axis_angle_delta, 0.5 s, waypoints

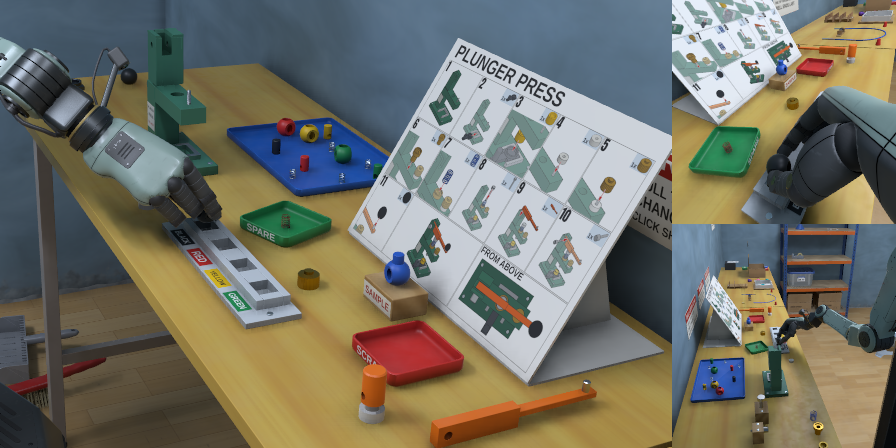R 170 -587 51, 65 -11 -75, -16 -99 0, 8, tips 20 37 148, 21 75 150, 8 53 77, -13 50 69. Camera -740 -1565 623, 71 58 -40, 65 -75 6

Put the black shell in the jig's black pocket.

position: 0.3 -0.1 0.4; rotation: 0.04 0.72 0.70 21.4; gripper: 0.0; thumb: 0.1 0.9 -0.2; index: 0.1 -0.9 -0.2; middle: 0.0 0.1 -0.1; ring: 0.0 0.1 -0.1
